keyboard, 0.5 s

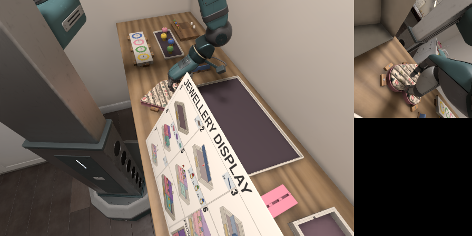R -5 453 484, -8 98 17, -96 -3 -29, 17, tips 15 25 124, 15 69 125, 7 44 68. Base. Camera 1396, -2 80 60, 100 2 0

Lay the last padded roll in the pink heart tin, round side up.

> a36 r74 s2 x1 middle 0 0 1
